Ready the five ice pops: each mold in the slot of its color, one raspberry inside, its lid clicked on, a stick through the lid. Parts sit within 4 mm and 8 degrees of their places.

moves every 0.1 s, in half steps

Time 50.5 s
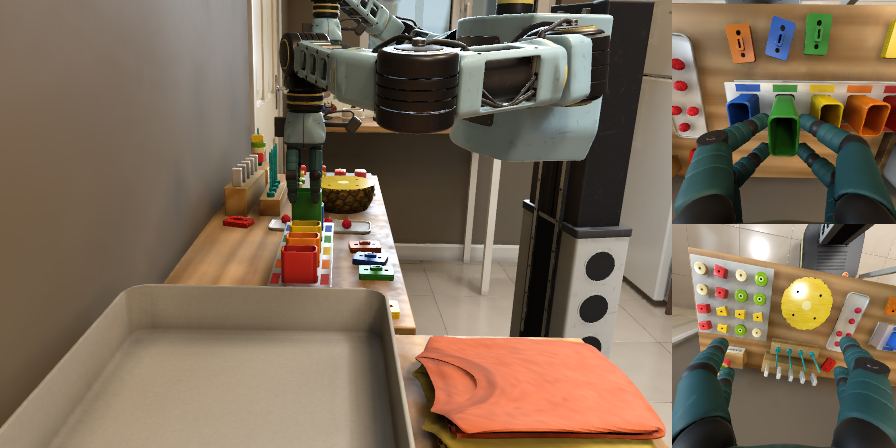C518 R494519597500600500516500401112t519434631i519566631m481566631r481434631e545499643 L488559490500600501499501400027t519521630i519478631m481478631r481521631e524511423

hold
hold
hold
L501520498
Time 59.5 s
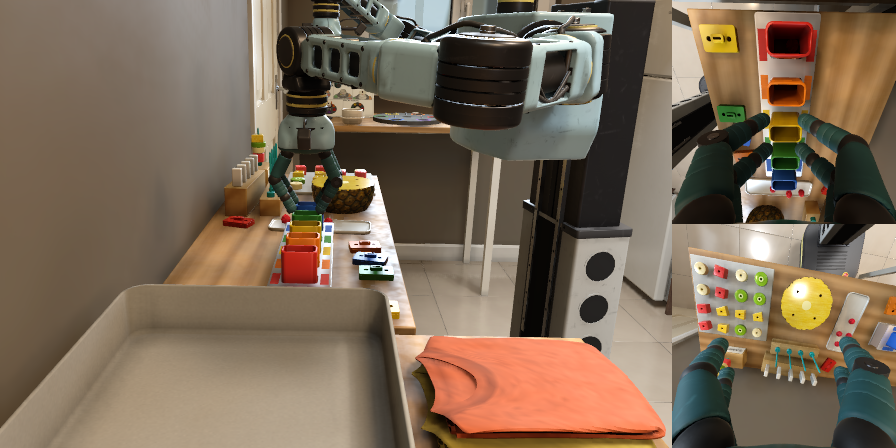C518 R494519597500600500516500401112t519434631i519566631m481566631r481434631e545499643 L490557469499600506400499500028t519522631i519478631m481480631r481521631e538508407

L521502666513500500500
L523508667513500500500
L521514666513500500500
L521522666513500500500
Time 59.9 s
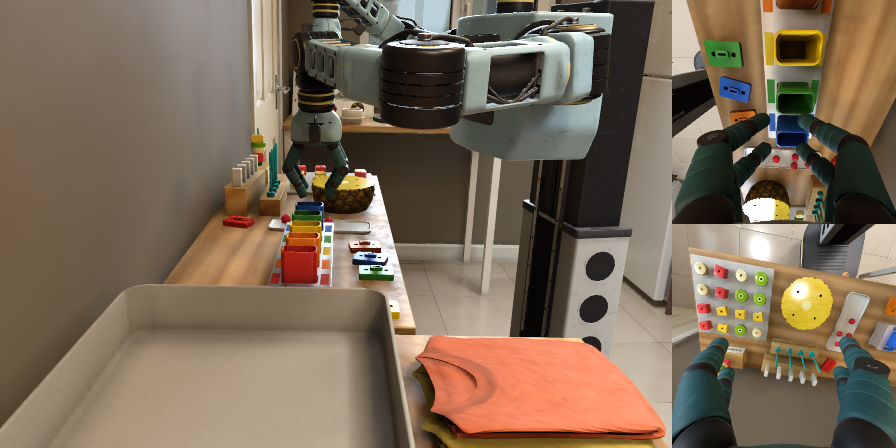C518 R494519597500600500516500401112t519434631i519566631m481566631r481434631e545499643 L492558496500599512400500500028t519522631i519478631m481478631r481522631e525509421

L519528664512500501500
L521536663512500501500
L520544660514500501500
L519560652514500501500
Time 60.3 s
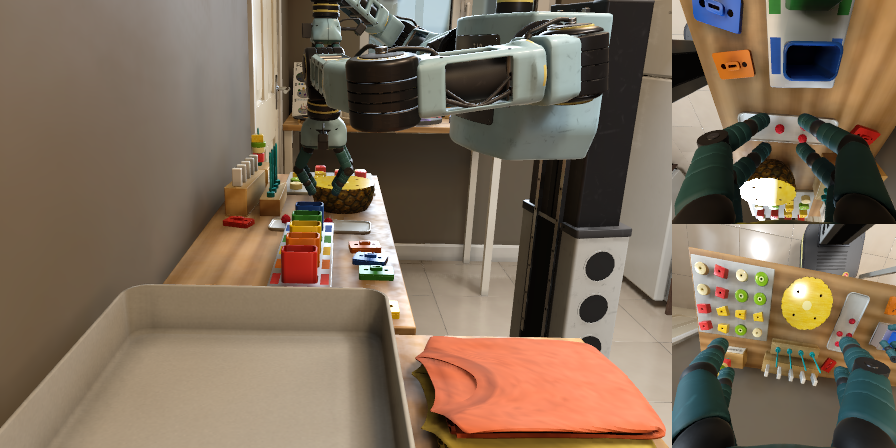C518 R494519597500600500516500401112t519434631i519566631m481566631r481434631e545499643 L495564526500598518400500500028t519522631i519478631m481478631r481522631e516513440

L517572635514500501500
L513576600512500501500
L509572564
L504550531
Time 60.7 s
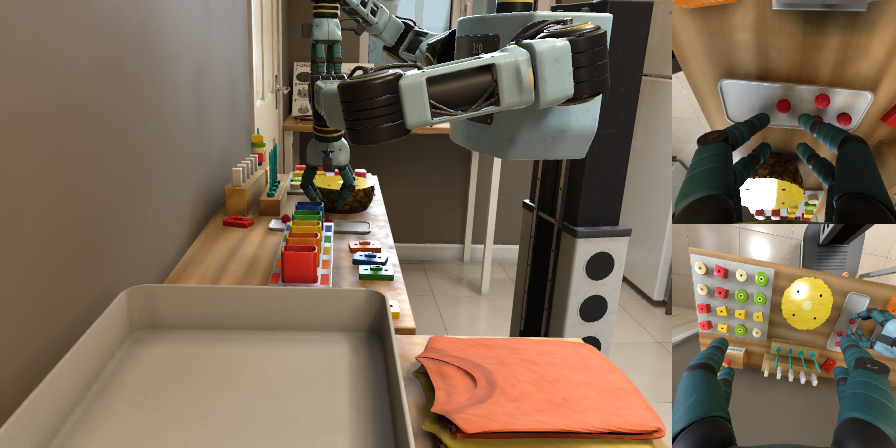C518 R494519597500600500516500401112t519434631i519566631m481566631r481434631e545499643 L497576543501597523400501500028t519522631i519478631m481478631r481522631e515520455

L504528511
L502510501
hold
hold
hold
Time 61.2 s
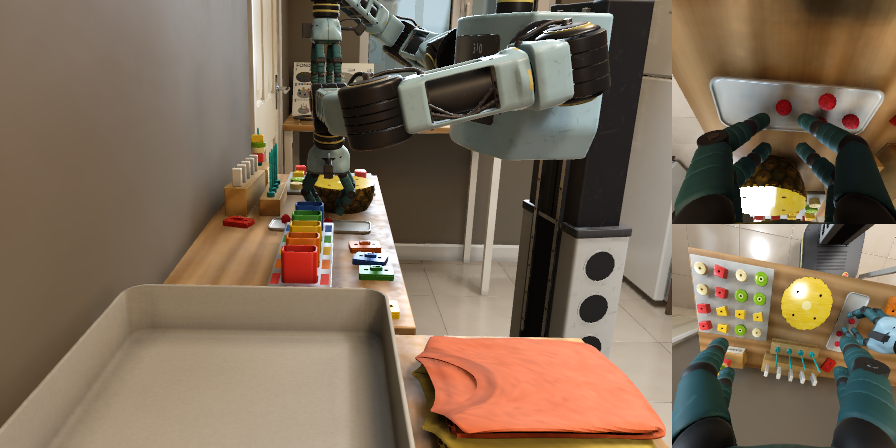C518 R494519597500600500516500401112t519434631i519566631m481566631r481434631e545499643 L497578544500597524400500500028t519522631i519478631m481478631r481522631e515522456

hold
L503512500
L502524501
L502532501
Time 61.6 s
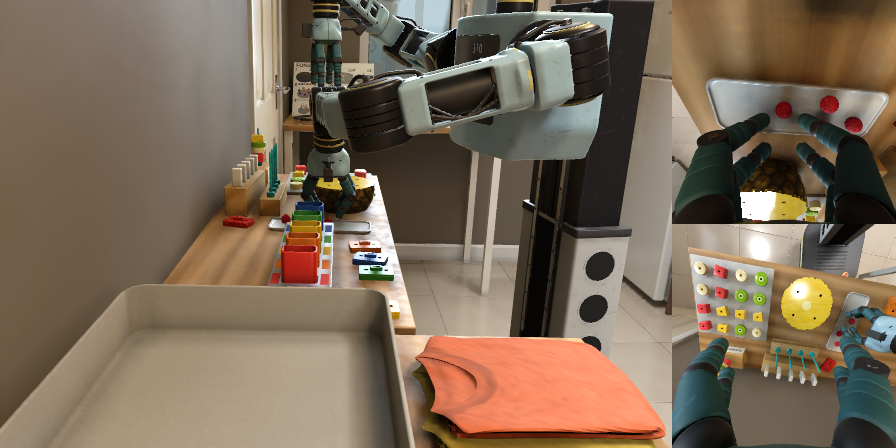C518 R494519597500600500516500401112t519434631i519566631m481566631r481434631e545499643 L497581544500597524400500500028t519522631i519478631m481478631r481522631e515522456

L502528501
L503518500
hold
hold
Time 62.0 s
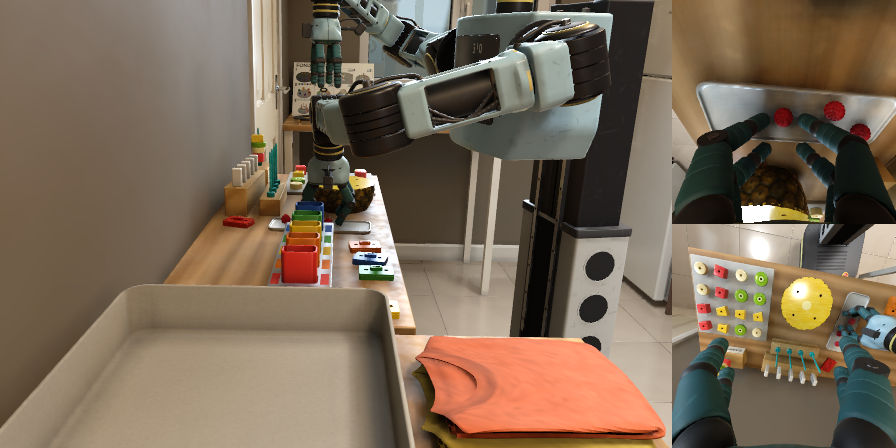C518 R494519597500600500516500401112t519434631i519566631m481566631r481434631e545499643 L497584544500597524400500500028t519522631i519478631m481478631r481522631e516524457

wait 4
L501500498t500496500i500505500m500505500r500495500
L501502498
Lt500496500i500505500m500505500r500494500
Lt500496500i500505500m500504500r500496500
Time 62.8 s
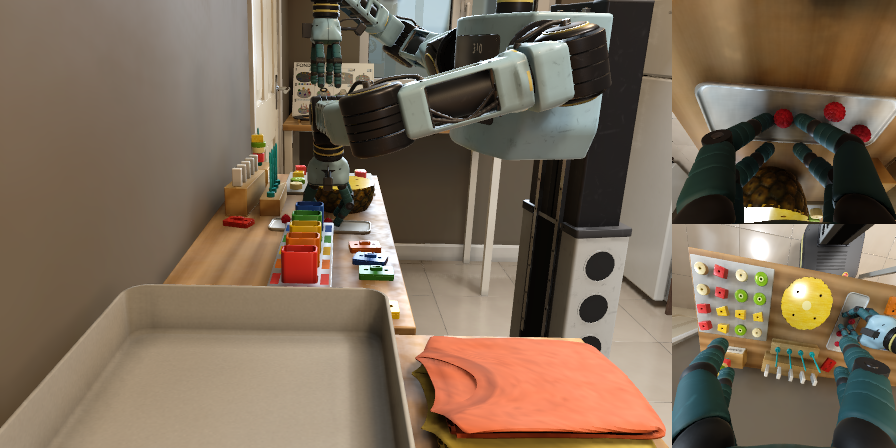C518 R494519597500600500516500401112t519434631i519566631m481566631r481434631e545499643 L497584544500597524400500500021t519518631i519481631m481482631r481518631e516524457

Lt500497499i500505498m500505498r500495498
L504494498t500497499i500506498m500505498r500495498
L504468495t500497499m500505498r500495498
L501438488
